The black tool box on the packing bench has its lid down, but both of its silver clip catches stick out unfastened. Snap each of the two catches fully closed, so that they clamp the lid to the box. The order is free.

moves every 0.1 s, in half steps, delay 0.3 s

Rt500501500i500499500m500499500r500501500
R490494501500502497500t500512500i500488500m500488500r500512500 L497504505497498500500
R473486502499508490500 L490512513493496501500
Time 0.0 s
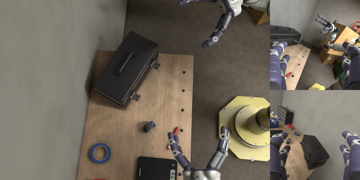C571 R553769423414509450451460578202t529383735i529616735m471616735r471384735e654861521 L549791293502511599590457503202t529617735i529383734m471383734r471617734e619875203

R448476500498514483500t500510499i500489499m500489499r500511499 L480522523489492502500
R424468497498518476500t500506499i500490499m500490499r500510499 L471532530484490503500
R408466492495522473500t500505500i500489500m500489500r500511500 L467538539481488503500
R400468485495526473500t500506500i500488500m500488500r500512500 L463538543480486501500
R398474477493530474500t500508500i500488500m500488500r500512500 L463538543479484503500
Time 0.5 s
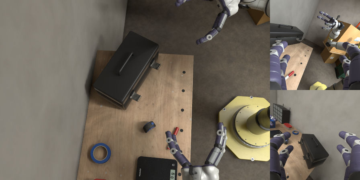C571 R545766423412516456453465581180t529396734i529602735m471602735r471397735e647855518 L546795297498517598591459509202t529617735i529383734m471383734r471617734e619874202

R396480471493530474500t500508500i500488500m500488500r500512500 L463538543479484503500
R393492465492532475500t500508500i500488500m500488500r500512500 L463540543479484503500
R395502461492534478500t500508500i500488500m500488500r500512500e434428411 L461540544480484504500e480482504
R400516457490534482500t500509500i500488500m500488500r500512500e447442411 L461538544478484505500e477484510
R403524457490534485500t500510500i500488500m500488500r500512500e455452407 L461536547478482505500
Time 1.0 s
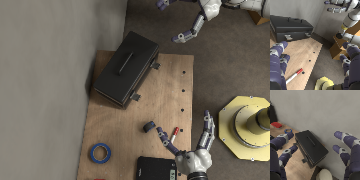C571 R518760419411537475466481592150t529408734i529584734m471584734r471416734e621830501 L536806308488536593589463526202t529617735i529383734m471383734r471617735e615868200

R408536460491534487500t500510500i500488500m500488500r500512500e464464412 L460536545480484504500
R411546458491536487500t500510500i500488500m500488500r500512500 L459536548480484504500
R418556463492536488500t500510500i500488500m500488500r500512500 L460536545480484504500
R423564466492536491500t500510500i500488500m500488500r500512500 L460534545480484504500
R431568472492536491500t500512500i500488500m500488500r500512500 L459534548480486504500
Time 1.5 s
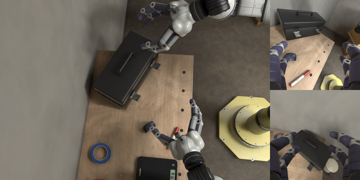C571 R492767409415553498494494600117t529423734i529566734m471566734r471434734e607813476 L525817320475553581586473544202t529617735i529383735m471383735r471617735e607862203

R435574477494534490500t500512500i500489500m500489500r500511500e489482420 L458534546480486504500
R439574478495534488500t500512500i500495500m500495500r500505500e492470420 L457534548480486504500
R443572483495534488500t500512500i500496500m500496500r500504500 L458532546478484505500
R450564485494532490500t500512500 L458532549478484505500e459480556
R457558490494528490500t500503500i500492499m500492499r500508499 L460532545480486504500e463482558
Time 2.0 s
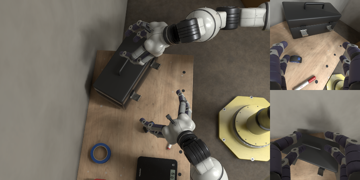C571 R473785403427565520526500597082t529441734i529548735m471548735r471452735e601805451 L513827331465566566580485558202t529617735i529383735m471383735r471617735e597855211

R469542492495520491500t500511497i500479495m500479495r500522495 L466526540484490503500
R479524494496512495500t500505499i500494499m500494499r500506499e503456461 L472518529487492503500
R489512496497506500500t500502500i500507501m500507501r500493501 L485510516493494504500
Rt500497502i500513503m500513503 L494504508
R499504498
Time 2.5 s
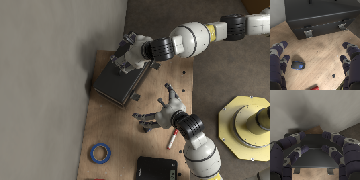C571 R463800400444575534551499586053t529456733i529534732m471534732r471466732e601789427 L502835342457576549573498569202t529617735i529383735m471383735r471617735e587849225

hold
L500500500500500500500
Lt500488505i500507503m500507503r500493503
Lt500441516i500522509m500522509r500478509
Lt500391511i500572516m500572516r500428516
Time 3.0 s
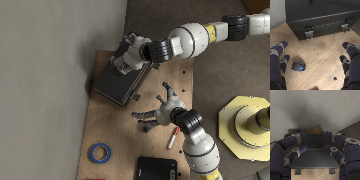C571 R462801400444575535552500585065t529455735i529545735m471545734r471454734e602787425 L501836343455576546572500570202t529617735i529383735m471383735r471617735e585848228

Lt500358483i500587512m500587512r500413512
Lt500380462i500581503m500581503r500419503
Lt500432467i500543498m500543498r500457498
Lt500467478i500514499m500511499r500490499
Lt498471479i500517499m500499499r500501499
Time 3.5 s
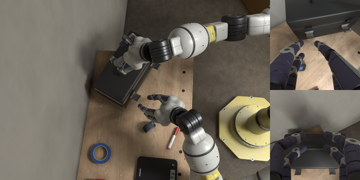C571 R462801400444575534552500585065t529455735i529545735m471545735r471454734e602787425 L501836343455577546571500570002t529484739i529456751m471456751r471544751e585848228

Lt492489491i500543482m500505487r500495487
Lt482513499i500543458m500511460r500487460
Lt475526501i500532430m500502435r500498435
Lt477533503i500525434m500495442r500505442
Lt490521502i500508457m500493462r500508462
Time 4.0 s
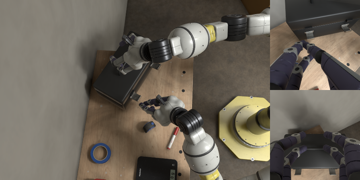C571 R462801400444575534552500585065t529455735i529545735m471545735r471454734e602787425 L501836343455577546571500570000t527468732i529454749m471488741r471512741e585848228

Lt495512500i500493490m500497489r500504489
Lt498504500i500497494m500496494r500504494
Li500500493
R490516506 L491510505t499504503i500502494
R473540518e498496507 L476526515t500503503m500500499r500500499
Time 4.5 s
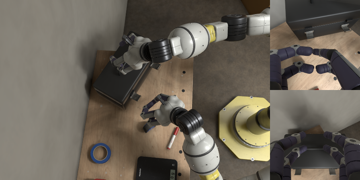C571 R462801400444575534552500585065t529455735i529545735m471545735r471454734e602787425 L501836343455577546571500570000t500502733i529479681m471484677r471517677e585848228

R460560524e500500506 L464540523t500498500
R460560527e500504506 L460544524t501497499
R470546518e500514503 L464540523t501496499
R481534511e498514507 L467540523i500501499
R488528505e497514518 L469540519
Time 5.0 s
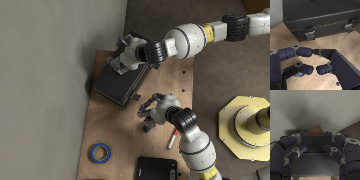C571 R456810404445576535553499585065t529455735i529545735m471545735r471454734e602786424 L495842347456577546572500570000t500503735i529481674m471482673r471518673e585849230

R498524501e494518521 L475536514t500499500
R505520496e497522521 L482528513i500501500
R505518496 L482518513
R502516499 L482502513
Rr500500501 L484484509
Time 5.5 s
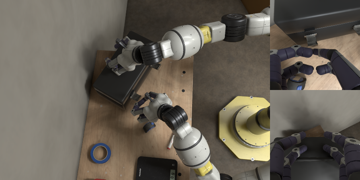C571 R453818406444575535552499585065t529455735i529545735m471545735r471454734e602788425 L487852351456577546572500570000t500500735i529482673m471482673r471518673e585852235

L490468506
R502516499 L492458507
L492456509
L488456510
Rm500501501 L483460514e484476527
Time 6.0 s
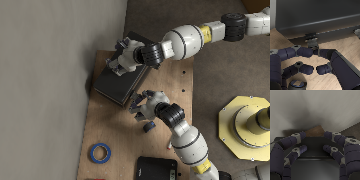C571 R453818405443575535552500585065t529455735i529545735m471546734r471455734e601790427 L484849354455576546572500570000t500500735i529482673m471482673r471518673e583850238

L480470517
R502516499499498498500 L477482517
R505516496 L475492517
R505516496499496498500 L473498515
R506516495 L467500517
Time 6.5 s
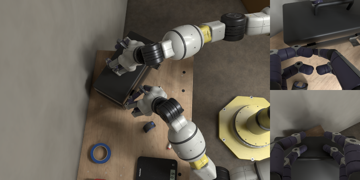C571 R453818405443575535552500585065t529455735i529545735m471545734r471454734e601790428 L480839357455577546572500570000t500500735i529482673m471482673r471518673e579843243

Rm500501501 L472502516
R508516485500492497500 L479502515
R507516484500492497500 L495502504t502498500
R501516486500494497500 L519500492
R500516487 L544498481e518530469
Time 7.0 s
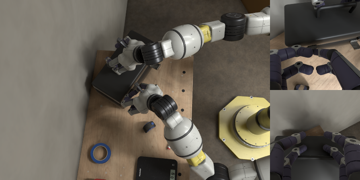C571 R453818407444575536554501584065t529455735i529545735m471545735r471453735e601790428 L476838359457578545572500570000t499501735i529482673m471482673r471518673e576839247

L564498477e520532465
R499516498500496500500 L567500492503500500500t499500500e519530473
Rr500499500 L561504513507500499500
R499516498500496500500m500499500 L563506533511500498500t499501500
L570508548514500498500
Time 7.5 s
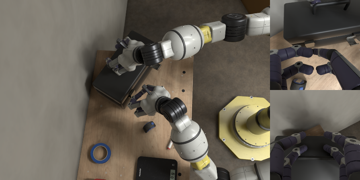C571 R454818406445575535554500584065t529455735i529545735m471547735r471455735e602788426 L486837356454576546571501570000t501499735i529482673m471482673r471518673e579844242

R499516496 L576508558516500500500e521548516
Rr500499500 L575510562516500500500e522550523
L568512570516500500500e522550529
Rm500499500 L557512575517500501500e522546534
L551516578517502501500e524546537
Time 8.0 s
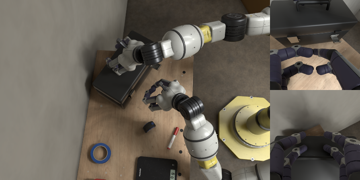C571 R454818406445576535553500585065t529455735i529545735m471547734r471455735e601788426 L504838367453570554570493571000t500500735i529482673m471482673r471518673e584854241

L549518579518502500500e525548539
R499516496m500498501 L543516569516500500500e524542534
L535516557513500500500e523536530
L523508536510500502500
Rr500499500 L510506515
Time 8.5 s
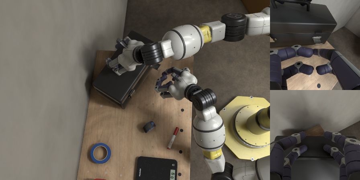C571 R453818406444575535553500585065t529455735i529545735m471547734r471455734e601789426 L519841388452561563570483570000t500500735i529482673m471482673r471518673e590866250

R498516494
hold
Rm500498500
hold
hold
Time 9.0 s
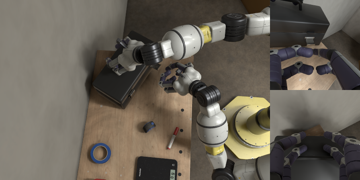C571 R454818406445576535553500584065t529455735i529545735m471546735r471454734e602788426 L523842394450557566569481569000t500500735i529482673m471482673r471518673e594872255

Rm500497500 L497504500
hold
Rr500498501
hold
hold
L479528510500504500500
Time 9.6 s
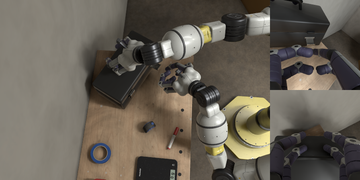C571 R454818406445576535553500585065t529455735i529545735m471547734r471455734e602788426 L523843394451557566570480569000t500500735i529482673m471482673r471518673e594872255

Rm500496500 L463554518500506500500
L462560520
L473542515
L481524511e508512509
L478512511500500500500e502504514
L481494511
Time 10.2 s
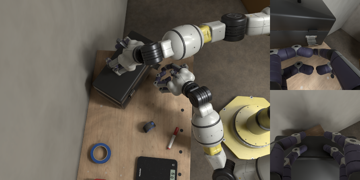C571 R454818406445576535553500585065t529455735i529545735m471546734r471454734e601788426 L517852398453558567572480567000t500500735i529482673m471482673r471518673e595873255

L484476509
L490464503
L493458501
Rr500497501 L490456503
L484456506
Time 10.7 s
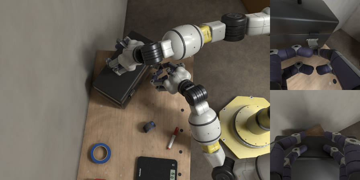C571 R454818406445576535553500585065t529455735i529545735m471546734r471455734e601788426 L513851400453557567572480567000t500500735i529482673m471482673r471518673e594872257

R499516498500500500500 L477466510t501499500
L474474512e485482523
R502516499500502500500 L473486515
R504516499501506502500 L475494517
R505516496m500498501 L469498516
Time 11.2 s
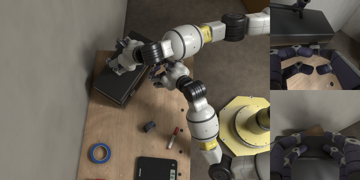C571 R454818406445576535554500584065t529455735i529545735m471545734r471454734e601788426 L509840402453558567572480567000t500500735i529482673m471482673r471518673e588865261

R506516492500504500500r500500501 L467500517
R511518491499506498500m500500501 L469500516t502499500
R511518488m500502500r500503500 L479500510
R509518489499506498500m500503499r500505500 L499500496t503497500
R506518492500504500500m500504499 L523498483
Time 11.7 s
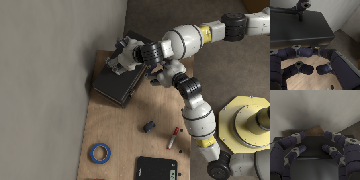C571 R453818407444575535553500585065t529455735i529545735m471542735r471450735e601789427 L505839404455559567572480566000t499501735i529482673m471482673r471518673e586862265

Rm500504499r500506499 L545494464t503496499e519528467
R503518497 L559492449t500499499e522528458
Rm500503500r500505500 L556490439t498501500e518522450
L547488436
R501516502r500504500 L536490440
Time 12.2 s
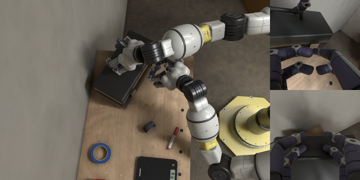C571 R453818406444575534553500585065t529455735i529545735m471545734r471453735e601790428 L512838399453557567571480567000t502499735i529482673m471482673r471518673e588864261

Rm500501501 L525492449
Rr500504500 L512498471
hold
Rm500501501r500504500
hold
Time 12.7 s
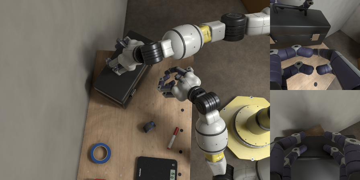C571 R453818406444575535553500585065t529455735i529545735m471546734r471454735e601789427 L522835384452557567571480567000t500500735i529482673m471482673r471518673e592868248

R500514500t500494500i500506500m500507501r500498500 L502500499
R498498501t500482500i500518500m500522501r500484500 L502498487
R498476501t500471500i500529500m500538499r500467500 L503496473
R507450496t500465500i500536500m500552496r500456499 L506492458
R519434489501500502500t500469500i500538500m500539498r500460499 L510486447e511502461
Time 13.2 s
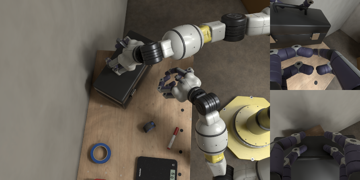C571 R453818406445576535553500585071t529451735i529548735m471547734r471454734e601789426 L522835384453557567572480567000t500500735i529482673m471482673r471518673e591867247

R534426487501498502500t500464500i500538500m500531500r500465500 L510484438e513502457
R545426488t500473500i500527500m500520501r500472500 L511486436
R555428487500498500500t500483500i500519499m500512501 L509486437
R559434492502498499500t500492500 L510486441
R553450497t500494499e501490528 L508490454
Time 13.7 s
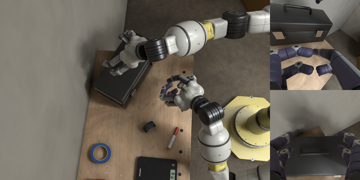C571 R458803404443575535553500585181t529397735i529604736m471609734r471395735e602784427 L524832371453557567572480567000t500500735i529482673m471482673r471518673e594867238

R538466501500500497500 L504492465
R520484501t500499499 L501496483
Rt500501500
hold
L500502500
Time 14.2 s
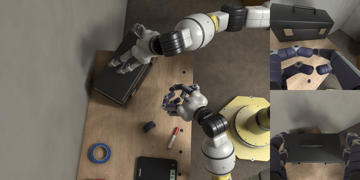C571 R471790403441573534551501586202t529382734i529617735m471617734r471383735e601786438 L527829358453557567572480567000t500500735i529482673m471482673r471518673e597866227

hold
hold
L501498502
hold
hold
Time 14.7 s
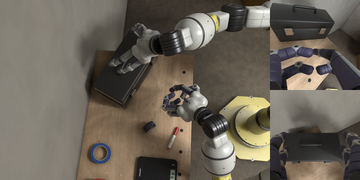C571 R471790403442574534551500586202t529383734i529617735m471617734r471383735e601785438 L527829358453557567572480567000t500500735i529482673m471482673r471518673e597866226

hold
L500500500
hold
hold
hold
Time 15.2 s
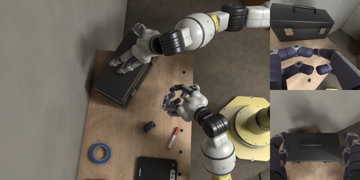C571 R471790403442574534551500586202t529383734i529617735m471617734r471383735e601785438 L527828358453558567572480567000t500500735i529482673m471482673r471518673e596865227

hold
hold
hold
hold
hold
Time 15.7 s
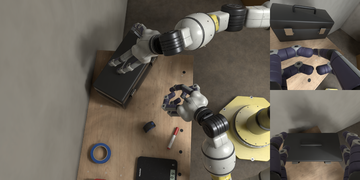C571 R471790403442574534551500586202t529383734i529617735m471617734r471383735e601785438 L527828358453558567572480567000t500500735i529482673m471482673r471518673e596865227

done
